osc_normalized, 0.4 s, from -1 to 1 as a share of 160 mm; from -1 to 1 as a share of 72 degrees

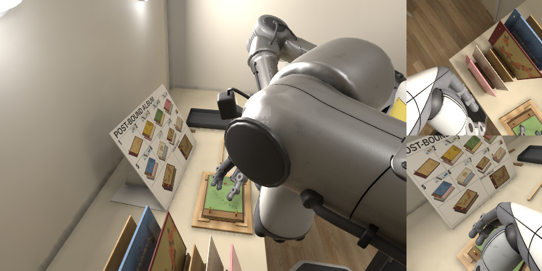R 541 36 939, 46 52 -72, 50 -82 -28, 55, tips 12 10 134, 26 84 136, 6 79 136, -11 43 71. L 477 251 1125, 2 -76 -64, 2 -64 76, 10, tips 15 -31 134, 17 -69 135, 7 -47 80, -11 -43 71. Base. Camera 539 546 1411, 11 -85 -52, -99 -14 4

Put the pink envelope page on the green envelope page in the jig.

[-0.104, 0.163, -0.017, 0.096, -0.071, 0.199, 0.45, 0.012, 0.079, 0.000, 0.000, -0.056, 0.000, 0.000, -0.044, 0.001, 0.000, 0.000, 0.000, 0.000, 0.000, 0.000, 0.000, 0.000, 0.000, 0.79, 0.000, 0.000, 0.000, 0.000, 0.000, 0.000, 0.000, 0.000, 0.000, 0.000, 0.000, 0.000, 0.000, 0.000, 0.000]
